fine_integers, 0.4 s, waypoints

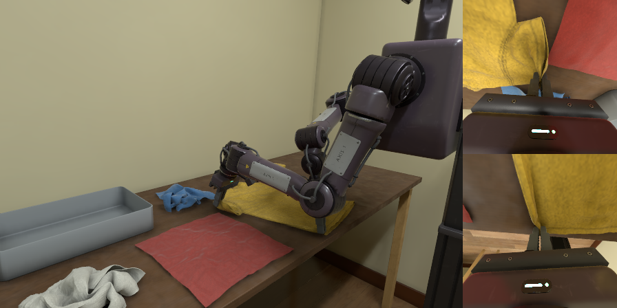R 226 142 821, -21 1 -98, 17 -98 -4, 4. L 568 273 834, 33 9 -94, -17 98 3, 4. Base. Camera -195 935 1271, 70 -67 -25, -69 -73 2
22579,14196,82073,-30880,-2693,3289,356,56801,27255,83386,-2347,27898,909,420,0,0,0

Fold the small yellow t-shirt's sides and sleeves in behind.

22876,12965,83887,-29708,-2769,3380,663,57247,24695,87702,-2123,27925,2104,650,1,5,-1
